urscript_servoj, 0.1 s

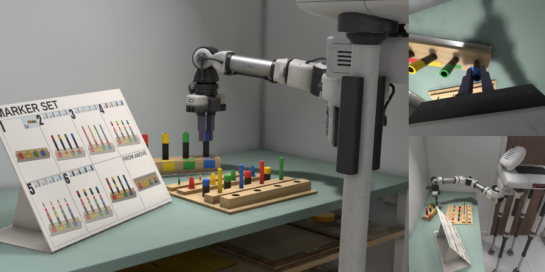R joints 49 98 -85 74 -83 97 -153, 835 -116 101, -1 1 -100, -1 -100 -1, 17. Torso joints 565. Base. Camera -597 1136 429, 74 -65 -17, -66 -76 1
servoj([0.8481, 1.7076, -1.4832, 1.2913, -1.4459, 1.6966, -2.6757])
rq_move(215)
set_torso([0.565])
set_base([0.000, 0.000, 0.0000])

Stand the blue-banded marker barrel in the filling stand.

servoj([0.8480, 1.7074, -1.4841, 1.2913, -1.4458, 1.6965, -2.6759])
rq_move(176)
